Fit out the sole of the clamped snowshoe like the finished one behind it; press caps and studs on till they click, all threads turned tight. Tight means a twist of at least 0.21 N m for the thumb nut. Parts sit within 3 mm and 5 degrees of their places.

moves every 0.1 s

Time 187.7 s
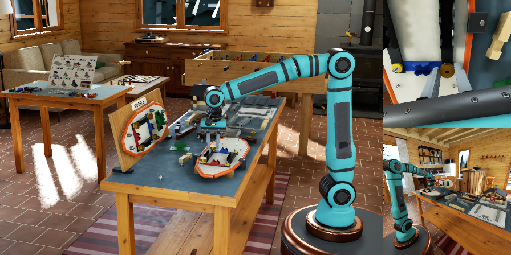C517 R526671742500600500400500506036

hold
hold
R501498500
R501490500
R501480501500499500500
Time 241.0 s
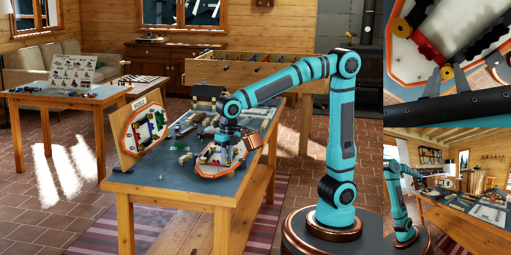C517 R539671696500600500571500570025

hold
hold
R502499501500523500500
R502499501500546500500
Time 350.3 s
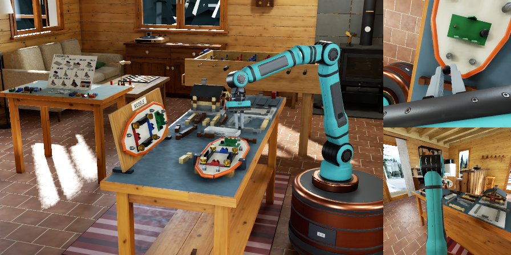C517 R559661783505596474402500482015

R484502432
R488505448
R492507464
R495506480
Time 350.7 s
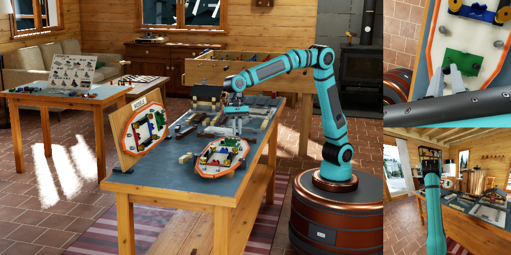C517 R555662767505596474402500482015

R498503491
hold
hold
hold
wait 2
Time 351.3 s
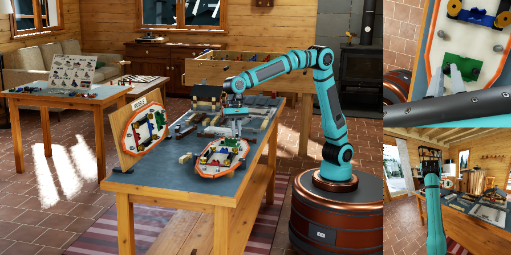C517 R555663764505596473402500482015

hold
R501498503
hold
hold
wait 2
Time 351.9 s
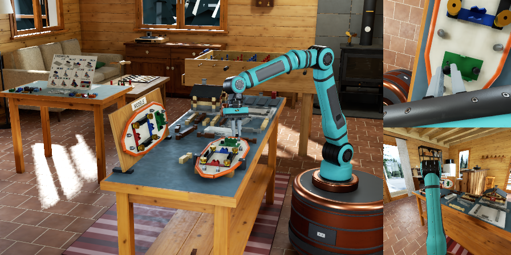C517 R555663765505596473402500482015

R501505499
R501511497
R501517496
R501518497
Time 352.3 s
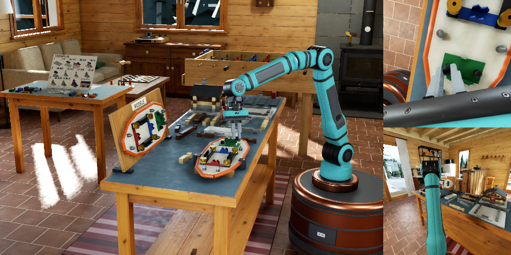C517 R555667764505596473402500482015

R501514499
R501510500
R501507501
R501507501
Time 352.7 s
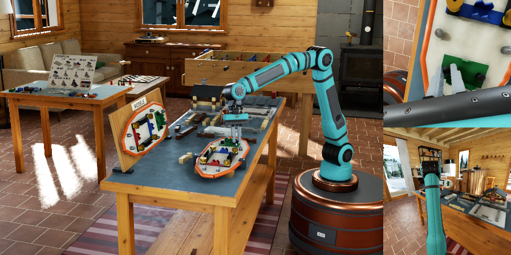C517 R555671763505596473402500482015

R501508501
R500509502
R501507502
R501508502
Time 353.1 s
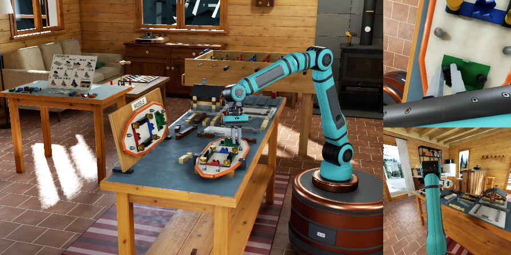C517 R555672763505596472402500482015

hold
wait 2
R501510502
R501511502
hold
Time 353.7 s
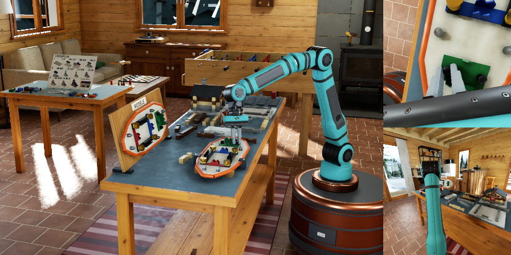C517 R555673763505596472402499482015

R501511501
hold
hold
R501504501
R501500501501500500510
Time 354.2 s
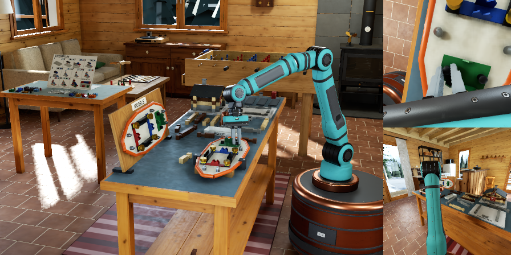C517 R555673763505596472402500482015

R501499501501500500509
hold
hold
R501498501501500500500
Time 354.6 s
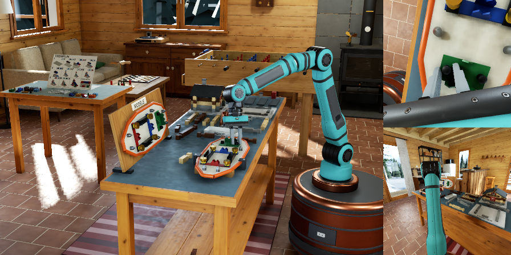C517 R555673763505596473402500482024

R501495502508500501500
R501491502515500503500
R501487501521500504500
R501485501522500504500
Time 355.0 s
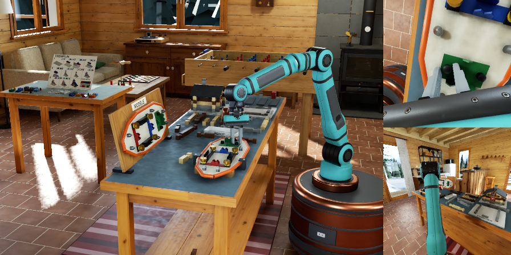C517 R555671764503599485402500482024

R500488501517500503500
R500492502510500502476
hold
hold
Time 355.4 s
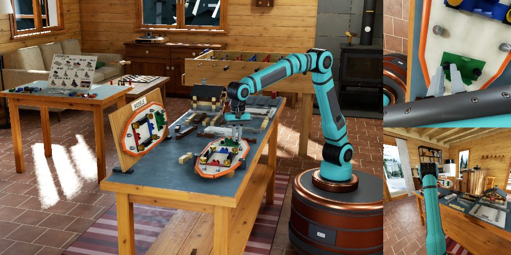C517 R555669764500600500402500482014

hold
R501499501
R501502501
R501504501
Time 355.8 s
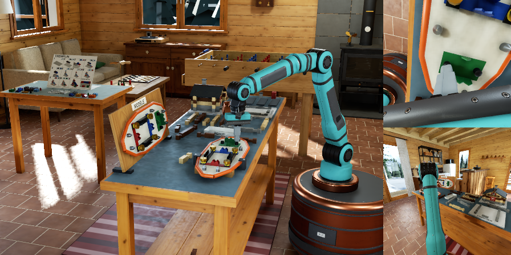C517 R555669764500600500402500482000

R501507501
R501509501
R501511501
R500514501
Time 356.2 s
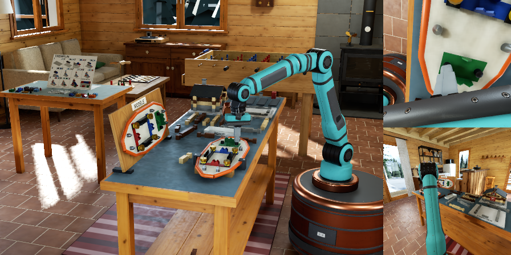C517 R555670764499600500402499482000

R500515501
hold
hold
R501506500
R501498500
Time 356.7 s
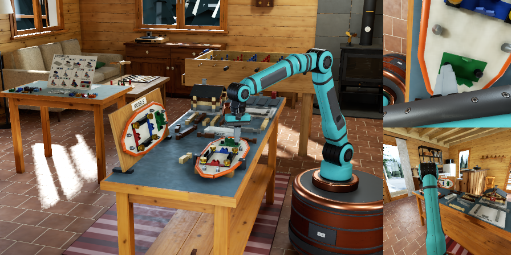C517 R555670764499600500402499482000

R501488500
R501478501
R505467504
R509461508
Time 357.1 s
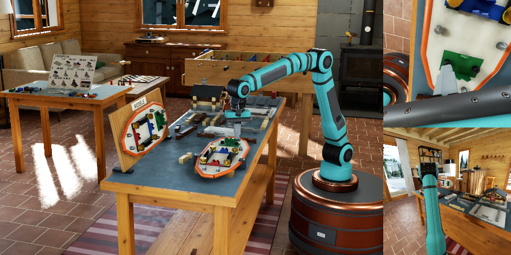C517 R555664764500600501402500482000

R517455513
R523451517
R526450520
R525454520500500500540
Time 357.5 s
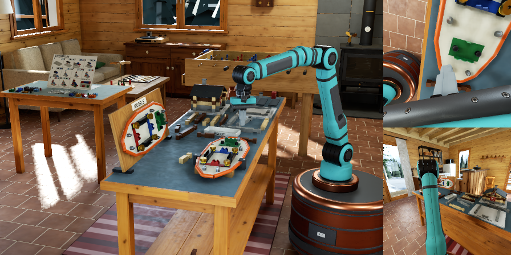C517 R562649769500600500402500482000

R521464516500500500540
R516473512500500500540
R510484507500500500540
R505491504500500500540
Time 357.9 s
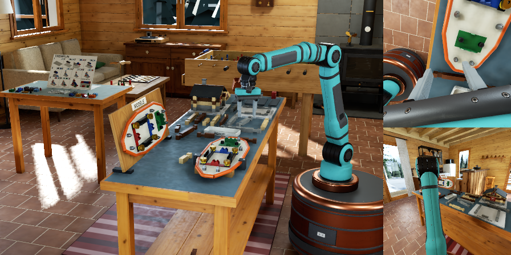C517 R566641773500600500402500482069

R502496502500500500540
R501498502500500500531
hold
hold
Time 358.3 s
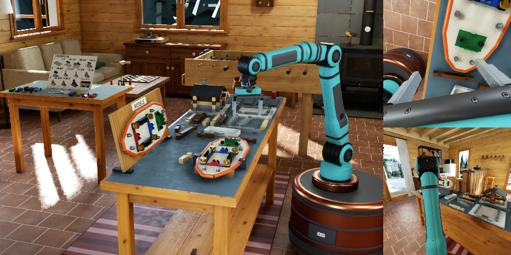C517 R567641773500600500402500482110

R501498501
hold
hold
hold
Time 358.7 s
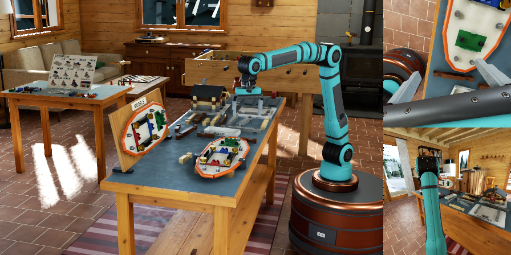C517 R567641773500600500402500482110

hold
hold
hold
hold
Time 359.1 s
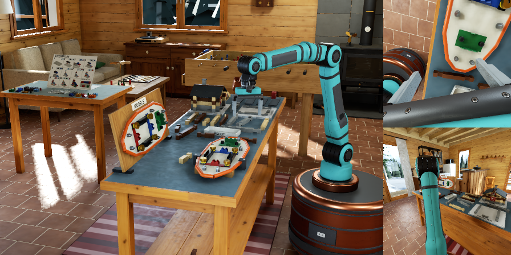C517 R567641773500600500402500482110

done
